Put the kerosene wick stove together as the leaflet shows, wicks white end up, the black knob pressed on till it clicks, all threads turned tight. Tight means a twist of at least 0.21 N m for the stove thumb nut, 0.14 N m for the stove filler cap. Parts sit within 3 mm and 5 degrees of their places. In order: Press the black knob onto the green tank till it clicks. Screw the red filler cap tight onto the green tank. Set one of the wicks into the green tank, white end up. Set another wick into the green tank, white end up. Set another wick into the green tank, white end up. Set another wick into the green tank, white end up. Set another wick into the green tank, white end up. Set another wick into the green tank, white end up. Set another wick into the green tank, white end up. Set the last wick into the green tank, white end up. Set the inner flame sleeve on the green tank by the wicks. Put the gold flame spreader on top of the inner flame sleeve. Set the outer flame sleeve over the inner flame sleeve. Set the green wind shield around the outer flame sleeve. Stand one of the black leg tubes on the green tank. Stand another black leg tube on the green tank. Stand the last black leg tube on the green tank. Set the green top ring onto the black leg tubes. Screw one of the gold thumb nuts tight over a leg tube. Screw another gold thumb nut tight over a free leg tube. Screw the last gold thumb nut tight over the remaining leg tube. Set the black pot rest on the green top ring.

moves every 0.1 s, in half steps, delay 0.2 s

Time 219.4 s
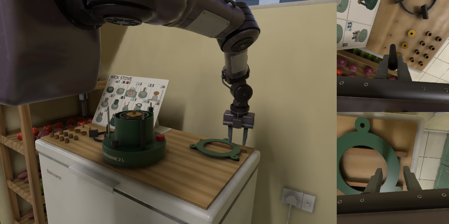C515 R572588465507599515591500459043e540486391 L399557526501600501475501403016e364468463

L554448425498500501500e497468493
L553450423e506462493
L555452422e512458493
L555454422e519458494
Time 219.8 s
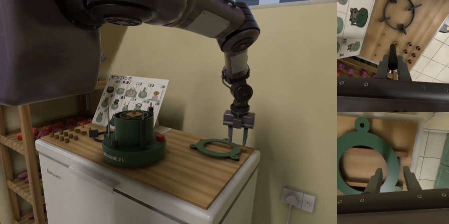C515 R572588465507599515591500459043e540486391 L411546510500600500475500403016e358460460

L554456420e521458494
L557458421e527456493
L557460421e532460494
L556460419e538456492
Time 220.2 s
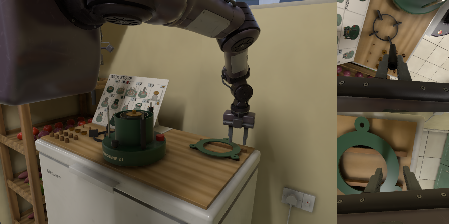C515 R572588465507599515591500459043e540486391 L423536493500600500475500403016e359451457

L556462419e538462493
L558466419e542470496
L555474422e546466492
L543486435e542472492
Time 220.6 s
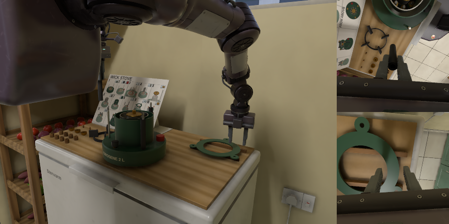C515 R573588465507599515591500459043e540486391 L436528476500600500475500403016e365441455

L533500453e534488499
L517514474
L503524492
L496518500500500500500
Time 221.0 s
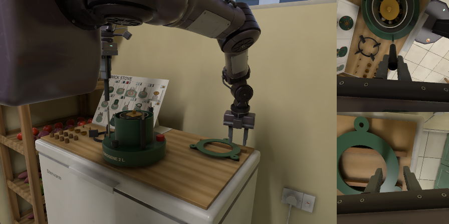C515 R573588465507599515591500459043e540486391 L445526463500600500475500403016e373436453

hold
hold
hold
hold
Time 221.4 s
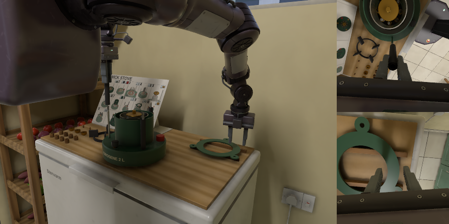C515 R572588465507599515591500459043e540486391 L445529463500600500475500403016e374437455

hold
L498498501
L497500503
hold
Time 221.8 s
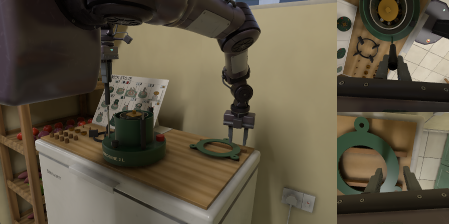C515 R573588465507599515591500459043e540486391 L445529463500600500475500403016e374437455

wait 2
L499500498
hold
L497502499
L497504499502498499500
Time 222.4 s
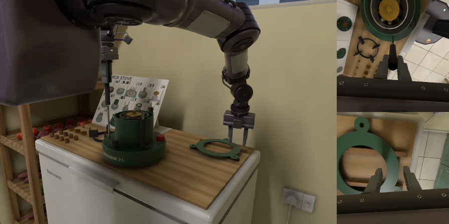C515 R573588465507599515591500459043e540486391 L445529464500600500475500403016e374437455

L497506497
L497506497
L497506499
L499508498
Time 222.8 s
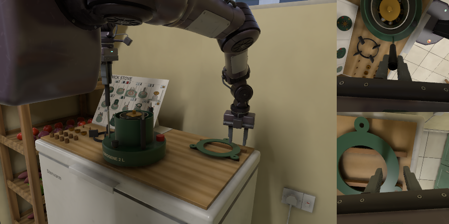C515 R573588465507599515591500459043e540486391 L445531464500600501476500403016e374438455

L499506498
hold
hold
L497502497
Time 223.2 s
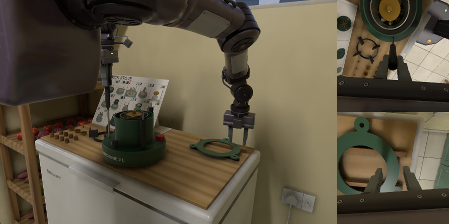C515 R573588465507599515591500459043e540486391 L445532464500600500476500403016e374438456

L497522497
L497544499
L500560500
L499570498499500498500e520532518
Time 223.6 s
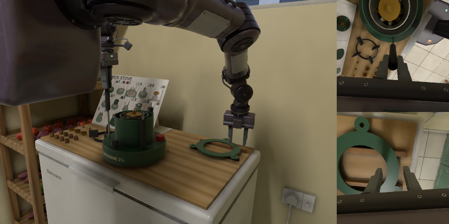C515 R573588465507599515591500459043e540486391 L445536464500600501476500403016e374440456

L497574499e522534517
L497574499e522536517
L497566499
L497556499
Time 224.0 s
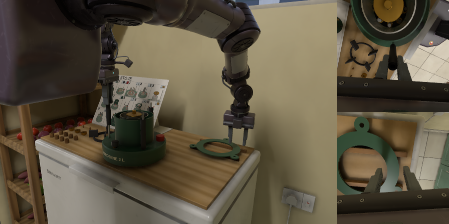C515 R573588465507599515591500459043e540486391 L445550464500600500476500403016e378446460

L497540499
L499522498
L499508498
hold
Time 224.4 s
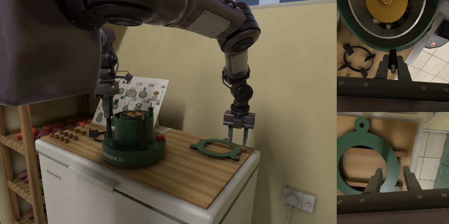C515 R573588465507599515591500459043e540486391 L445563464500600500476500403016e381453463

hold
R496518495
R496536495498500501500
R496540495
R497532497
